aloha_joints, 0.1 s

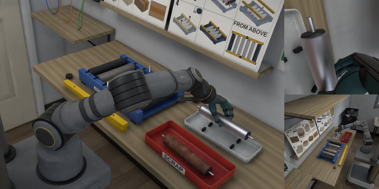R joints 67 49 67 98 -102 45 33, 569 -221 75, 1 -56 -83, 100 2 0, 32, tips 14 18 104, 18 63 105, 4 63 105. Torso joints 455. Base. Camera -259 -650 766, 58 59 -56, 74 -68 5
[1.164, 0.852, 1.167, 1.716, -1.778, 0.789, 0.576, 0.40, 0.014, 0.018, 0.104, 0.018, 0.063, 0.105, 0.004, 0.063, 0.105, 0.455, 0.000, 0.000, 0.000]

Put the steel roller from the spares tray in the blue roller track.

[1.179, 0.854, 1.199, 1.709, -1.761, 0.809, 0.547, 0.22, 0.015, 0.039, 0.099, 0.017, 0.047, 0.101, 0.004, 0.056, 0.103, 0.455, 0.000, 0.000, 0.000]
